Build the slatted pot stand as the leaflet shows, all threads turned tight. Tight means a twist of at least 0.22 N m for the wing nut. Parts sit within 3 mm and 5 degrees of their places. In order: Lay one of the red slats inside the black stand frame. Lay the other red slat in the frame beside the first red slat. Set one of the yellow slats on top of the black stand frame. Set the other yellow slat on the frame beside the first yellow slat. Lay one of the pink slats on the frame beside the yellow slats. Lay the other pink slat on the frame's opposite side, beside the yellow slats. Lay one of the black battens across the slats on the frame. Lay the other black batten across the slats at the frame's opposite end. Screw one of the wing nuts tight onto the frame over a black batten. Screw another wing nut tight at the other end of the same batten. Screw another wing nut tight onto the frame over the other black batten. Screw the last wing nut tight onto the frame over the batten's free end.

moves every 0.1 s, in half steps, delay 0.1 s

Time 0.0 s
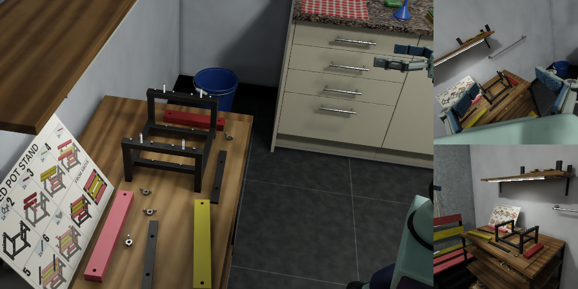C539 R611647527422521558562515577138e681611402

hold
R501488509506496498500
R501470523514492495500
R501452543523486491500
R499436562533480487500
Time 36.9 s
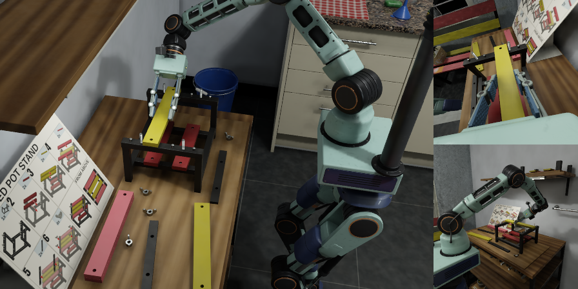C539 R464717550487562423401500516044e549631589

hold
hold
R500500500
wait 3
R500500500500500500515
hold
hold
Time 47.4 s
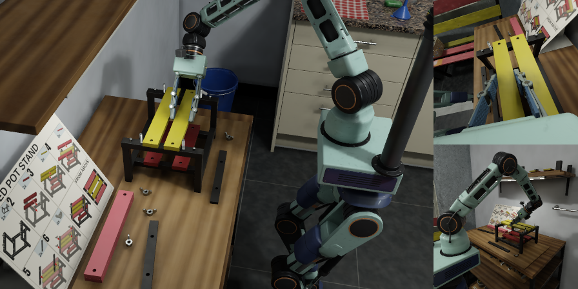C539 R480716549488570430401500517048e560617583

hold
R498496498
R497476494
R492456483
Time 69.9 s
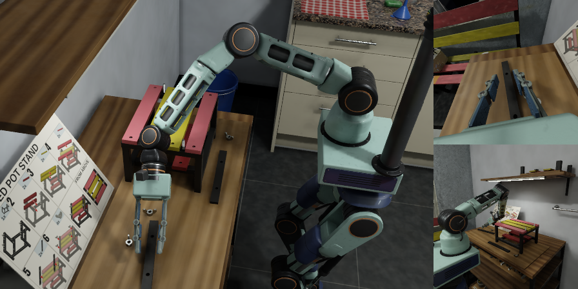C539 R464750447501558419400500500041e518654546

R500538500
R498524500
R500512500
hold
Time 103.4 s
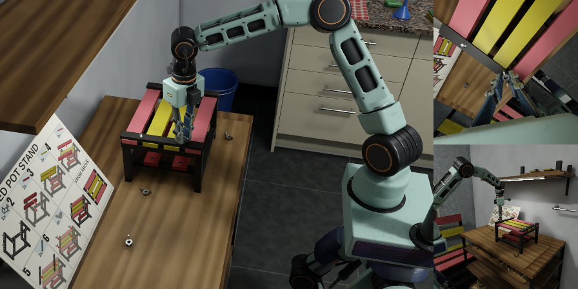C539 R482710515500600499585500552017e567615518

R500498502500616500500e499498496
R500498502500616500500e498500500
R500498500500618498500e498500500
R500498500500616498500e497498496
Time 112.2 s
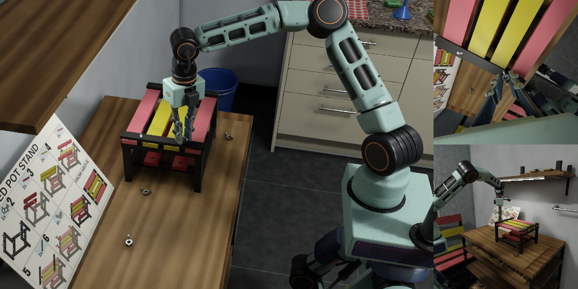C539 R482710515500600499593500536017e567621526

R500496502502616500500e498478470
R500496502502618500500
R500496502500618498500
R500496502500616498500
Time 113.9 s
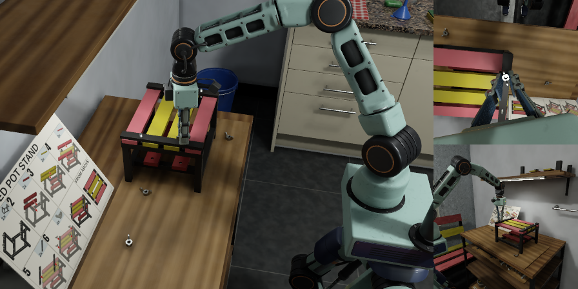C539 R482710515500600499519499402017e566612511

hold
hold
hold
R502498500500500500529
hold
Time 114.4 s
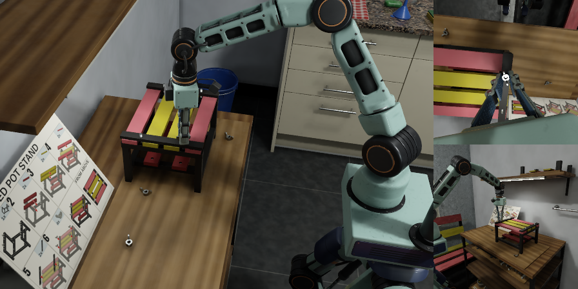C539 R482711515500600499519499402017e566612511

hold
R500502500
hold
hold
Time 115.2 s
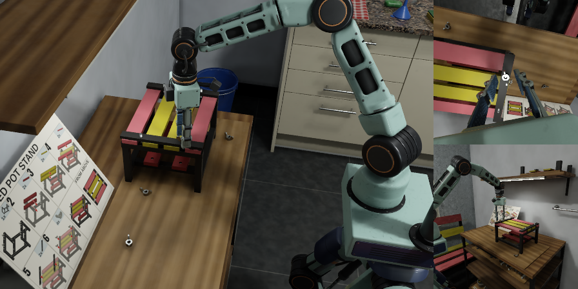C539 R482710515500600499546499411046e566614514

R500500500500392500500
R500500500500388500500e505520534
R500500500500390500500
R498500500500390500500
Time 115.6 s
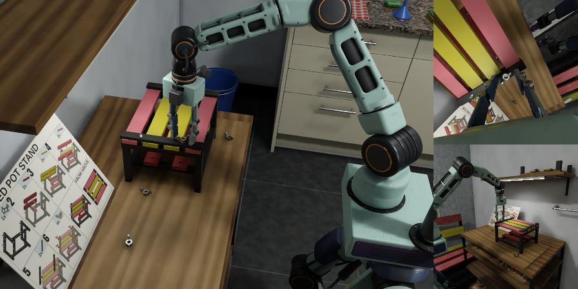C539 R482709515500600499597499475046e567618521

R500500500500392500500
R500502500500390500500
R500502500500390500500e503528534
R498500498500390500500
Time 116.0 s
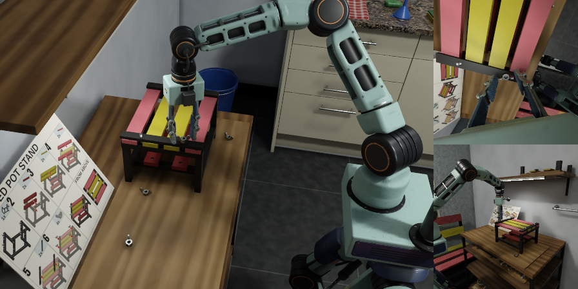C539 R482709516501600499584500555046e567623527

R500500500500390500500
R500500498498390500500
R500502500498390500500
R500502500500392500500
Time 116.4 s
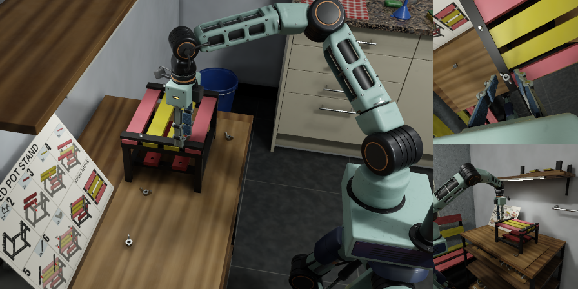C539 R482709515501600499515501599046e567629533

R500500498500392500500e497532525
R500500498500390500500
R500502500500392500500
R502502498500390500500
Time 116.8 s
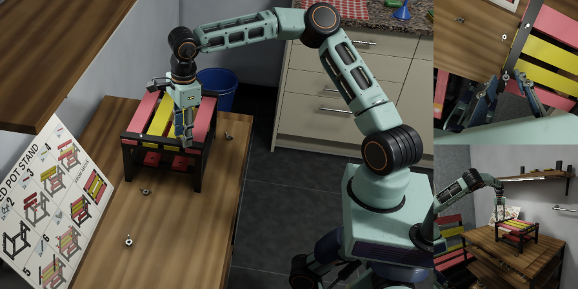C539 R482709515500600499438501578046e567635538

R502500500498390500500
R500500500498392500500e497534519
R500500500500390500500
R500500500500388500500
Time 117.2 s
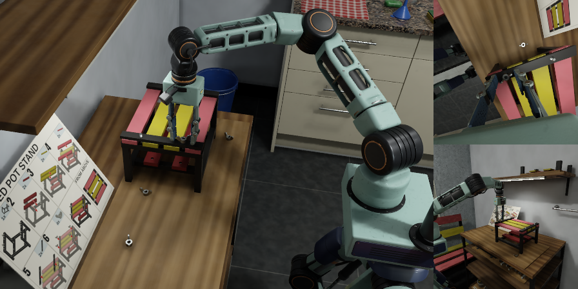C539 R482709515500600499400500506046e566642542

R500500500500388500500
R500502500500390500500e494532513
R502502500500392500500
R500500500500388500500
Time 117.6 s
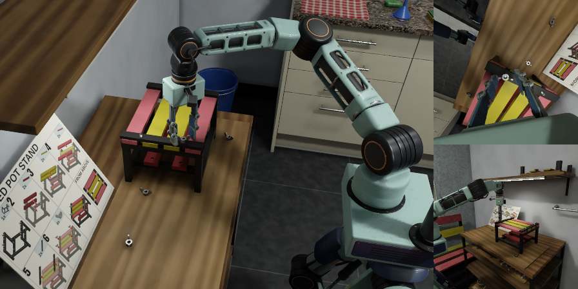C539 R482709515500600499429499429046e565648544

R500500500500392500500
R500500498500392500500e495526507
R500500500500404500500
R500502500500446500500
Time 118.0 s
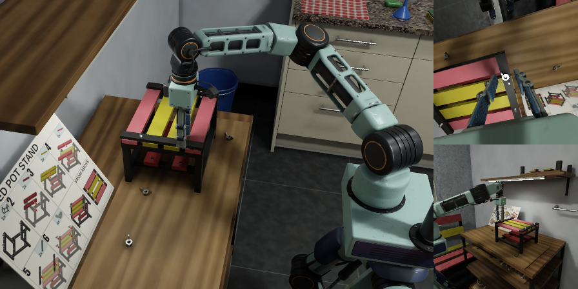C539 R482709515500600499503499400046e564653546

R500500500500482500500
hold
hold
hold
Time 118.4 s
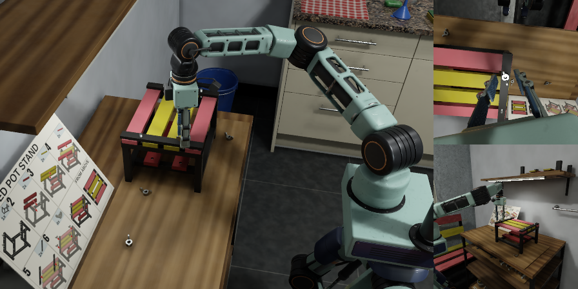C539 R482709515500600499519499402046e564653546

hold
R500502500
R500504500
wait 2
R500500500500500500462
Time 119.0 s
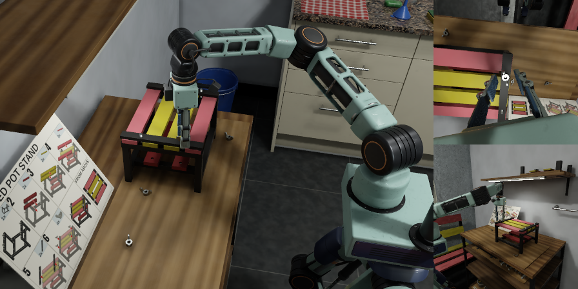C539 R482710515500600499519499402046e564654546

hold
hold
hold
hold
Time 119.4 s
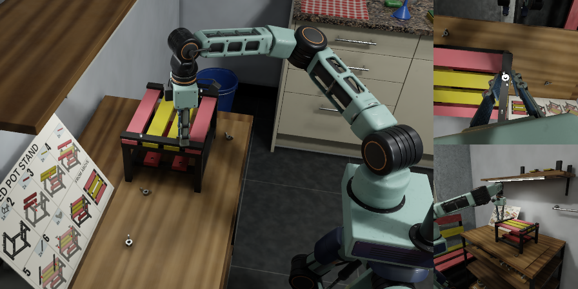C539 R482710515500600499519499402018e564654546

hold
hold
R500500498500530500500
R500500498500578500500
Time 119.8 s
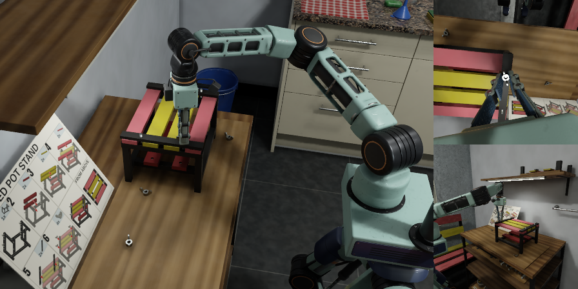C539 R482710515500600499516499401017e564653546

R500500498500610500500e505480495
R500500498500616500500
R500500498500618500500
R500500498500618500500
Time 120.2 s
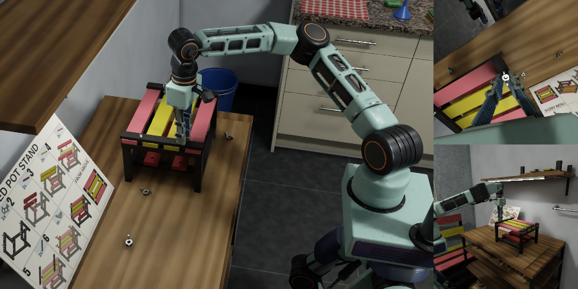C539 R482710515500600499439499420017e565648544

R500500498500616498500e503476490
R498500498500616498500
R498500498500618500500
R498500498500618500500
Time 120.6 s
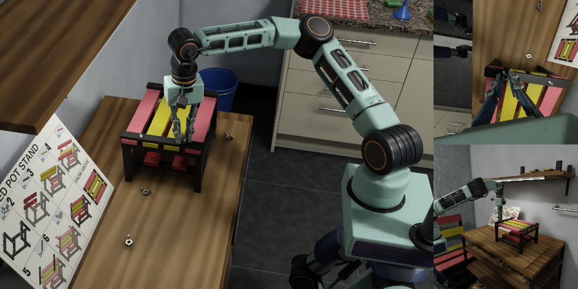C539 R482710515500600499400500496017e566641542

R498500498500620500500e502472484
R498500500502616500500
R498500500500618500500
R498498500500618500500
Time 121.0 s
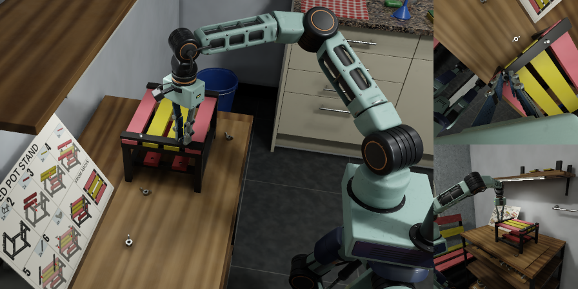C539 R482710515500600499444501583017e567635538

R498498500500616500500
R498498500500616500500e499474478
R498498500500616498500
R498498502500618500500
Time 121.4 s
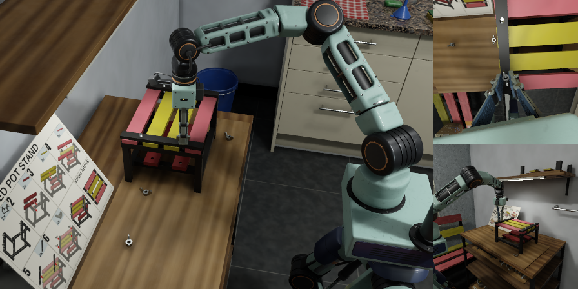C539 R482710515500600499518501598017e567628532

R498498502502616500500
R498498502502616500500
R498498502502618500500
R498498502502620500500e498474470
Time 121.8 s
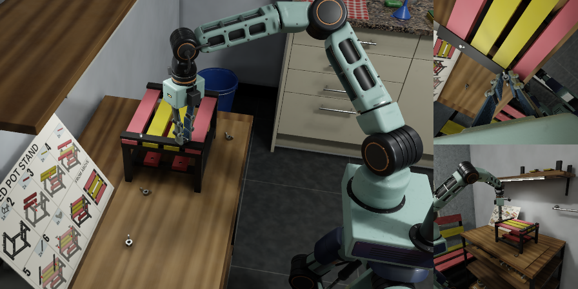C539 R482711515500600499593501538017e567621525

R500498502502618498500
R500498502502620498500
R500498502502618498500
R500496502502618500500
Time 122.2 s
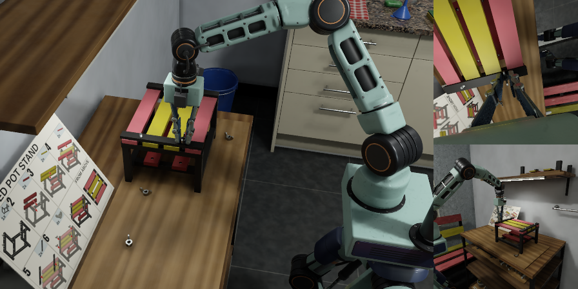C539 R482711515500600499592499461017e567616519

R500496500500616500500
R500496500500616500500
R500496500500586500500
R500496500500540500500
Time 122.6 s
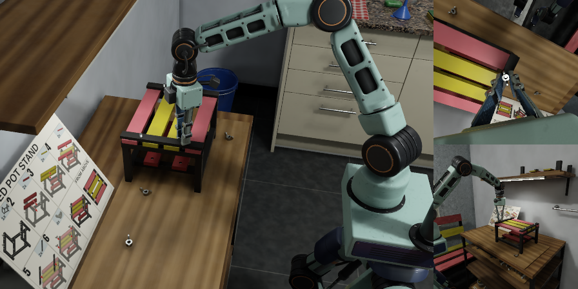C539 R482711515500600499531499405017e566613512

hold
hold
R500496500500500498529
hold
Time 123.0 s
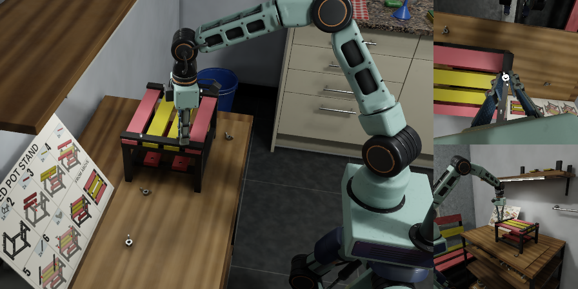C539 R482711515500600499522499402018e566612511

R500500500500498500500
hold
hold
hold
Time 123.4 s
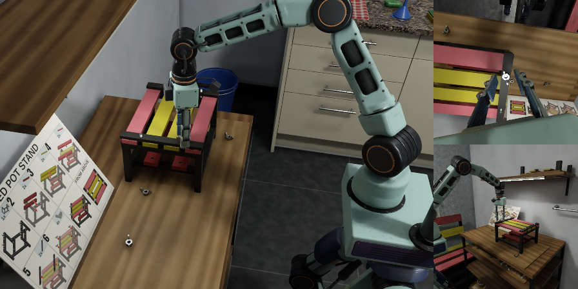C539 R482710515500600499522499403046e566612511

R502500500500490500500e501504510
R502500500500450500500
R500502502500410500500
R500502502500392500500
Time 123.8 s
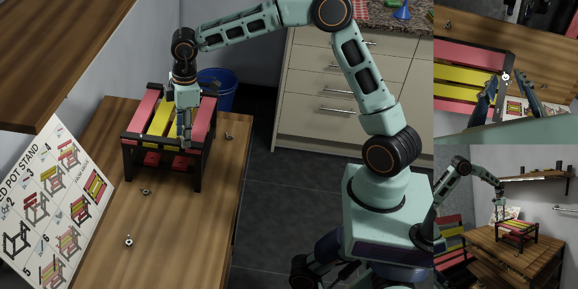C539 R482710515500600499546499411046e566614515

R500500502500390500500
R500500500500390500500
R498502500500388500500e503524534
R498502500500388500500
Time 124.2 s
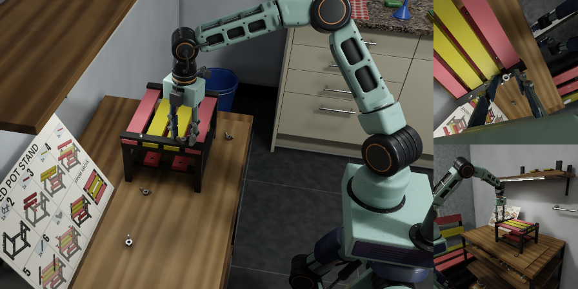C539 R482710515500600499597499475046e567618521

R500500500500390500500
R500500498500392500500
R500500500500388500500e501528534
R498500500500388500500
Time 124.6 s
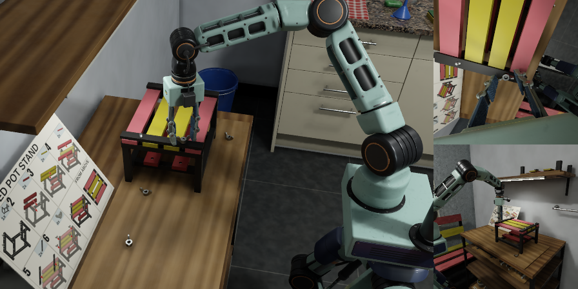C539 R482710515501600499583500556046e567624528

R500502500500392500500
R500502498500392500500
R500500500498392500500
R500500500498390500500e500534526
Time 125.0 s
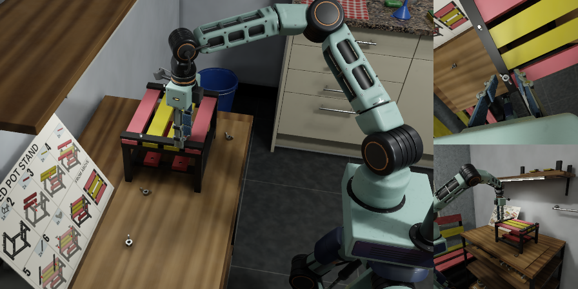C539 R482710515501600499514500599046e567630534

R500500500500390500500
R500502498500388500500
R500500498500390500500
R500502500500392500500e497532521
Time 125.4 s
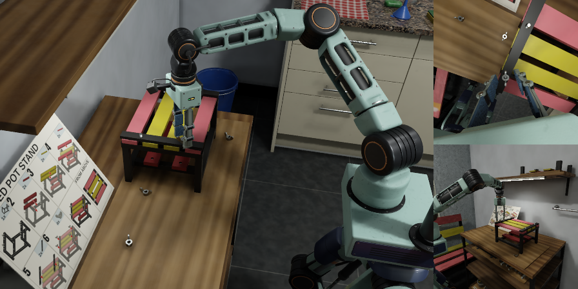C539 R482710515501600499436501577046e566636538

R502502500500390500500
R502502500498390500500
R500500498498390500500
R500500500500392500500e494530513
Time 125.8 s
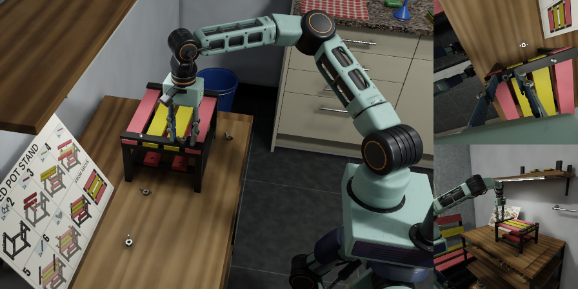C539 R482710515500600499400500504046e566643542

R500500500500390500500
R502500500500388500500
R502500500500390500500
R500500500500390500500e493530509
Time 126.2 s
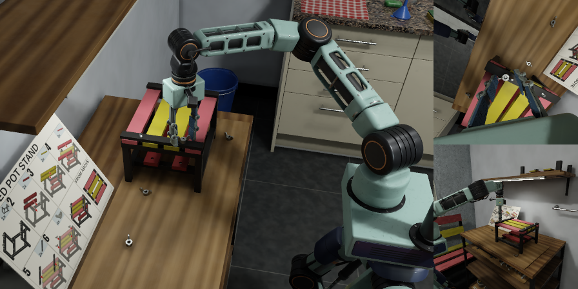C539 R482710515500600499430499429046e565648545

R500500500500388500500
R500502500500388500500
R500502500500400500500
R500500500500442500500
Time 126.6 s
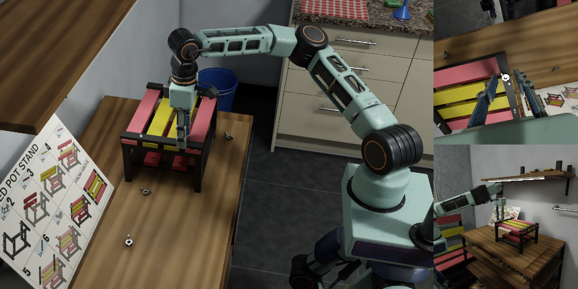C539 R482710515500600499514499401046e564654546

R500500500500482500500
R500500500500498500500
hold
hold
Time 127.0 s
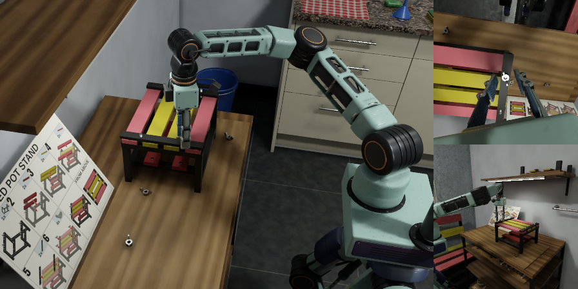C539 R482710515500600499522499403046e564654546

R500500500500500500462
hold
hold
hold
hold
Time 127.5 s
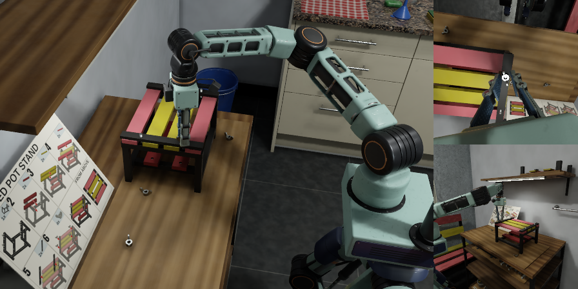C539 R482710516500600499522499403018e564654546

hold
R500500498500512500500
R500500498500554500500e502494498
R500500498500596500500
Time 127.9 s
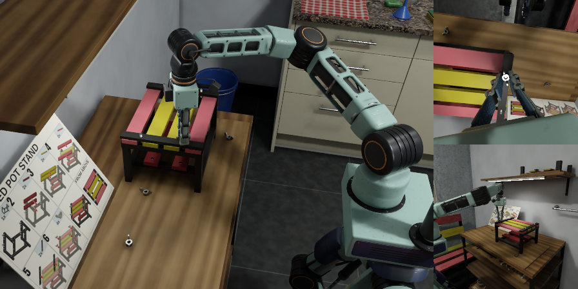C539 R482710515500600499513499401017e564653546

R500500498500614500500
R500500498500620500500e503478494
R500500498500618498500
R500500498500616498500
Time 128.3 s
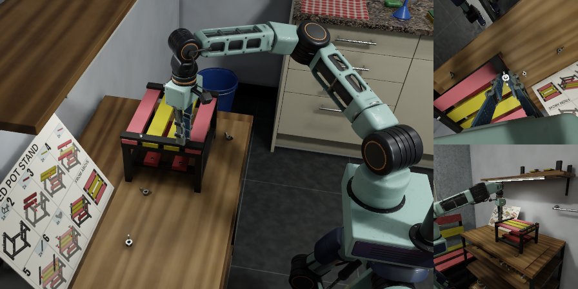C539 R482710515500600499434499425017e565648544

R498500498502618500500
R498500498502618500500
R498500498500616500500e502474488
R498500498500620500500
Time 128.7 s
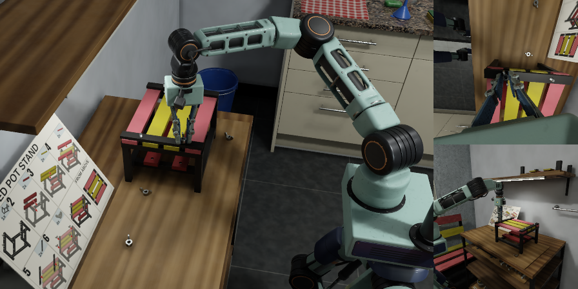C539 R482711515500600499400500504017e566641542

R498500500500620500500
R498500500500618500500
R498498500500616500500e502474482
R498498500500618498500
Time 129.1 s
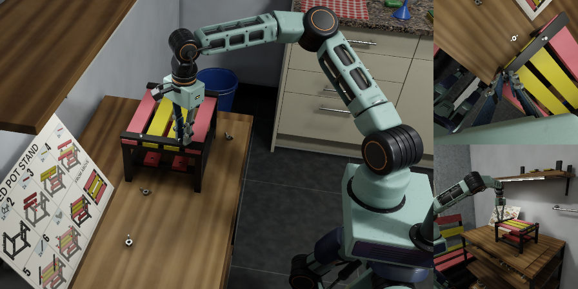C539 R482711515500600499440501580017e567635538

R498498500500618500500
R498498500500616500500
R498498502502618500500
R498498502502616500500
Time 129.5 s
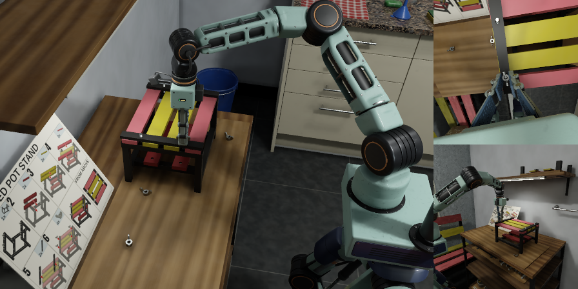C539 R482711515500600499526501597017e567628532

R498498502502616500500e498472474
R498498502502616500500
R498498502502618500500
R500498502502618500500
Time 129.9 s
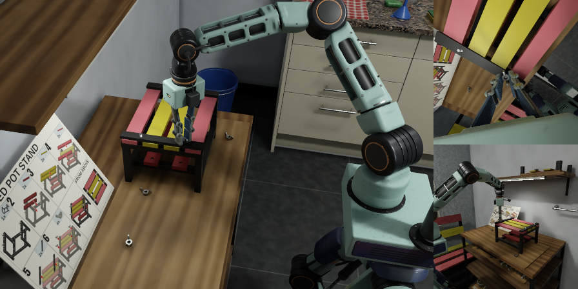C539 R482711515500600499591500541017e567621526

R500498502500618500500
R500498502500618498500
R500496502502618498500
R500496500502616498500e494484471
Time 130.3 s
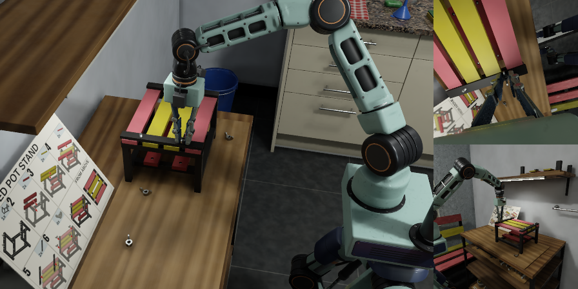C539 R482711515500600498589499454017e567616518

R500496500500616500500
R500496500500606500500
R500496500500562500500
R500496500500522500500
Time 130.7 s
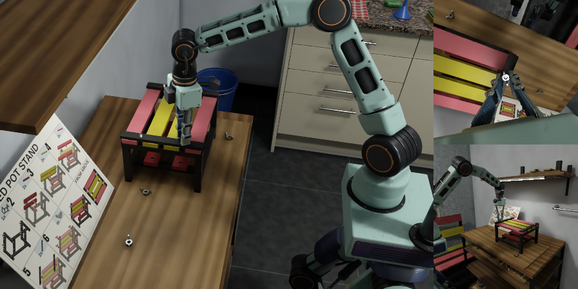C539 R482711515500600499529499404017e566613513

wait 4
R500494500
R500492500
hold
hold
R502500500
hold
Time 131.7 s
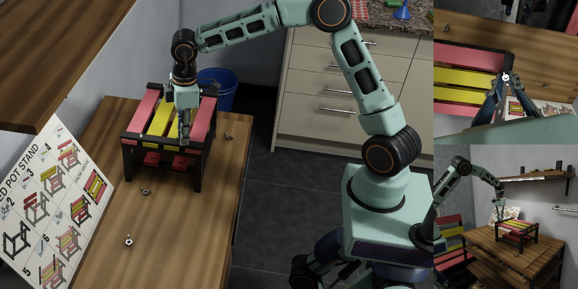C539 R482711515500600499525499403017e566613513

hold
hold
R502500500500500500529
hold
hold
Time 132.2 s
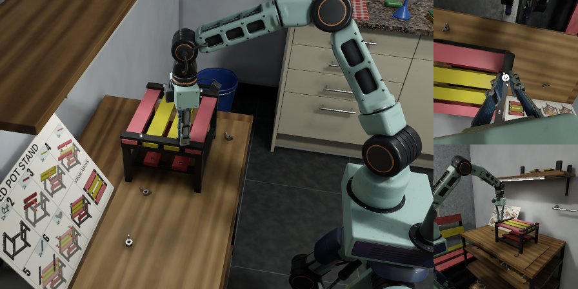C539 R483711515500600499525499403026e566613513

R500500500
hold
hold
R500500500500496500500
